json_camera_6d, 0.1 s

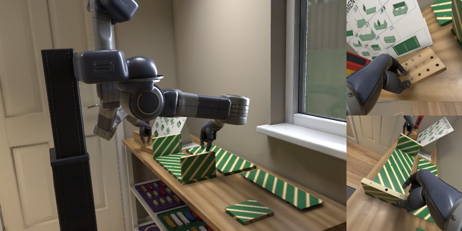R 144 143 1381, -14 99 9, -35 -13 93, 19, tips 15 23 124, 16 70 125, 6 43 74, -10 40 66, -22 39 60. L -165 152 1850, 5 98 20, -72 17 -67, 7, tips 15 -31 124, 15 -62 125, 7 -43 74, -10 -40 66, -21 -39 60. Base. Camera 1330, -6 -98 -20
{"right": {"position": [0.144, 0.143, 1.381], "rotation": [-0.927, -0.099, -0.361, -0.347, -0.131, 0.929], "gripper": 0.019, "thumb": [0.015, 0.023, 0.124], "index": [0.016, 0.070, 0.125], "middle": [0.006, 0.043, 0.074], "ring": [-0.010, 0.040, 0.066], "little": [-0.022, 0.039, 0.060]}, "left": {"position": [-0.165, 0.152, 1.850], "rotation": [0.692, 0.110, -0.714, -0.721, 0.172, -0.672], "gripper": 0.007, "thumb": [0.015, -0.031, 0.124], "index": [0.015, -0.062, 0.125], "middle": [0.007, -0.043, 0.074], "ring": [-0.010, -0.040, 0.066], "little": [-0.021, -0.039, 0.060]}, "base": [0.000, 0.000, 0.000]}

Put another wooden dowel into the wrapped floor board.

{"right": {"position": [0.144, 0.143, 1.381], "rotation": [-0.927, -0.100, -0.361, -0.347, -0.131, 0.929], "gripper": 0.019, "thumb": [0.015, 0.023, 0.124], "index": [0.015, 0.070, 0.125], "middle": [0.006, 0.043, 0.074], "ring": [-0.010, 0.040, 0.066], "little": [-0.021, 0.039, 0.060]}, "left": {"position": [-0.163, 0.157, 1.851], "rotation": [0.685, 0.104, -0.721, -0.727, 0.175, -0.665], "gripper": 0.007, "thumb": [0.015, -0.031, 0.124], "index": [0.015, -0.062, 0.125], "middle": [0.007, -0.043, 0.074], "ring": [-0.010, -0.040, 0.067], "little": [-0.021, -0.039, 0.059]}, "base": [0.000, 0.000, 0.000]}
